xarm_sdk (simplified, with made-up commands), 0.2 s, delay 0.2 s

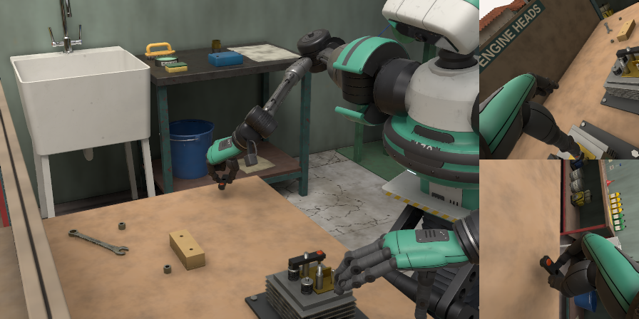R 251 -507 831, -30 -30 -91, 71 -71 0, 5, tips 16 32 124, 16 59 126, 6 44 67, -10 42 59, -22 41 54. L 503 189 966, 24 -25 -94, -57 75 -35, 96, tips 15 12 123, 21 -106 124, 4 -106 125, -13 -107 122, -28 -104 102. Base. Camera 1060 577 1441, -58 -72 -38, -78 63 -2
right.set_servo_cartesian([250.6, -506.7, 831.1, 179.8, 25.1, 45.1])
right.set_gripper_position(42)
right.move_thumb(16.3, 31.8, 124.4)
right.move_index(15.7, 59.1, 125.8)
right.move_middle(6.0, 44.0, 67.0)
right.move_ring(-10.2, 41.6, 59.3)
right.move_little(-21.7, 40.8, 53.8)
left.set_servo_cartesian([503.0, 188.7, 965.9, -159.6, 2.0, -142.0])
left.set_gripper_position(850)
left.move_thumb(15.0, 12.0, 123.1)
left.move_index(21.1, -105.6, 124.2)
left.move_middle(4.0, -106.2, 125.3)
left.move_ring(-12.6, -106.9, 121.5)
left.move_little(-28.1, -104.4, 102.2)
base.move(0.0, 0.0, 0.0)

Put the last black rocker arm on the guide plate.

right.set_servo_cartesian([322.5, -451.0, 851.3, 180.2, 25.3, 58.4])
right.set_gripper_position(4)
right.move_thumb(16.9, 43.6, 120.7)
right.move_index(17.6, 49.0, 122.8)
right.move_middle(6.0, 44.5, 64.0)
right.move_ring(-10.0, 42.9, 56.6)
right.move_little(-21.7, 41.8, 51.6)
left.set_servo_cartesian([503.1, 188.6, 965.5, -159.6, 2.0, -142.0])
base.move(0.1, 0.0, 0.0)
